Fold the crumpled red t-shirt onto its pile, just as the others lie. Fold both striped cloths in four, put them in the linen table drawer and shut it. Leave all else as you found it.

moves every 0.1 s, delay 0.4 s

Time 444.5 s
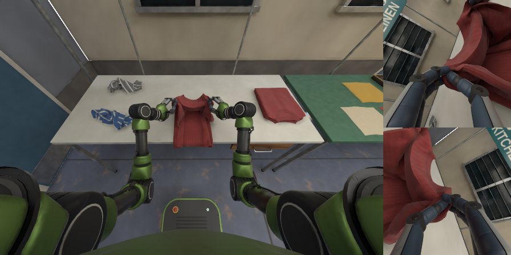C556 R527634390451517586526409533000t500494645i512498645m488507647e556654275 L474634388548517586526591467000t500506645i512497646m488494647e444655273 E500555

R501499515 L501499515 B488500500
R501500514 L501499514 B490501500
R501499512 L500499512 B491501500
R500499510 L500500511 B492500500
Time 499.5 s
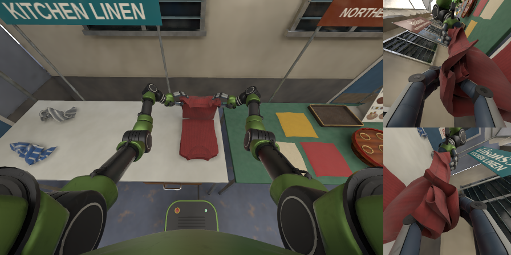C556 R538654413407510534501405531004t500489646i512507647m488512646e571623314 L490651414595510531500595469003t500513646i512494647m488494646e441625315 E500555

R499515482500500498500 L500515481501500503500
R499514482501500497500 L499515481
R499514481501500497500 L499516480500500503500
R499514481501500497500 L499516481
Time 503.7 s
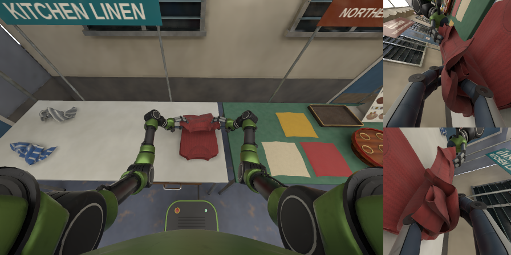C556 R538683385409523535486405528004t500489646i512507647m488512646e565648286 L489681384592523531485595473003t500514646i512494647m488494646e443649285 E500555

R500513481501500497500 L499515481501501503500
R500513481501500497500 L499514481501501503500
R499514481501500497500 L500514481501500503500
R499513482501500497500 L500514481501500503500
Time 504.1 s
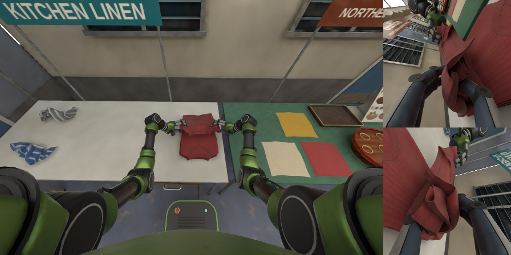C556 R538687380410525535484405527004t500489646i512507647m488512646e564651282 L489685380591525531483595474003t500514646i512494647m488494646e443652280 E500555

R499513482501500497500 L500514481501500503500
R500511483501499496500 L499513483501500503500
R500511484 L499512484501500504500
R500510486501500496500 L499511486502500504500
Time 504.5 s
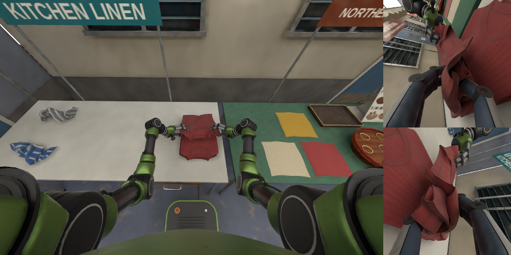C556 R538691375411528535481405526004t500489646i512507647m488511646e563653276 L489690374591528531479595475003t500514646i512494647m488494646e443654275 E500555

R499510487501500497500 L500511486
R499509488501500496500 L500509487501501503500
R499509489 L500509487501501503500
R500508489501500496500 L499509488501501504500
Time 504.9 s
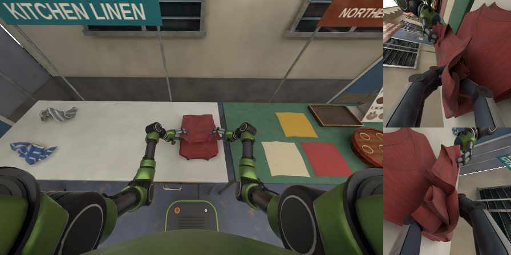C556 R538695370411531535477406524004t500489646i512507647m488511646e561655271 L489695369590531531476594476003t500514646i512494647m488494646e444656269 E500555

R500508489 L499509489501500504500
R500508488501499497500 L499509488501500504500
R499509488501499497500 L499509488501500503500
R500508489501500496500 L500508489501500503500
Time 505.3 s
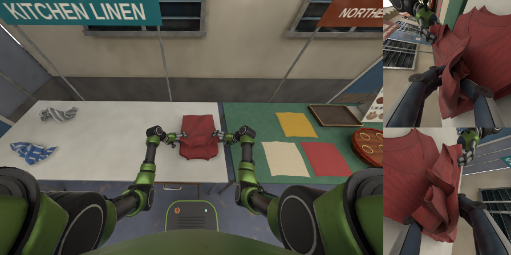C556 R537699366413534535474406524004t500489646i512507647m488511646e560656267 L489698365589533531473594477003t500514646i512494647m488494646e444657265 E500555

R500507490 L500508490501500503500
R500506492501500497500t500534478 L500506491
R500504494 L499504493501500502500
hold
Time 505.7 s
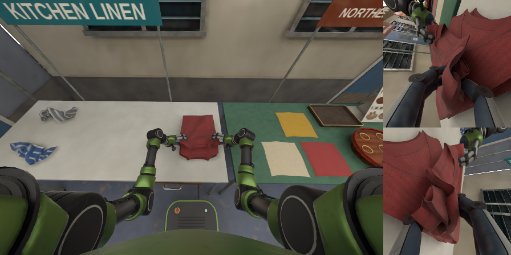C556 R537701363414536535471407522004t500489646i512507647m488511646e559657264 L489701362588536531469593479003t500514646i512494647m488494646e444658262 E500555

L499501497
hold
hold
hold
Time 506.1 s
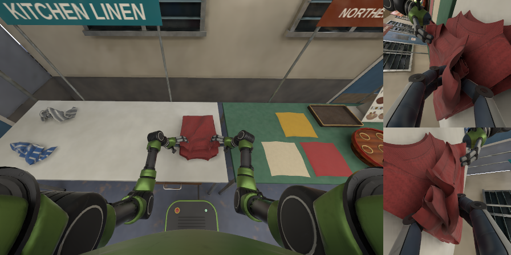C556 R537704361415538535468408521004t500489646i512507647m488511646e559658261 L489704359587538532467592480003t500514646i512494647m488494646e444658259 E500555

R500499498 L500500498
R500500497499500499500
R500500495 L499500496499500501500
R500500494498501499500 L499500495498499501500
R500500492497501499500 L499500494497499501500
R501500491497502499500 L499501494497499501500
R501500491497502499500 L498501493497499502500
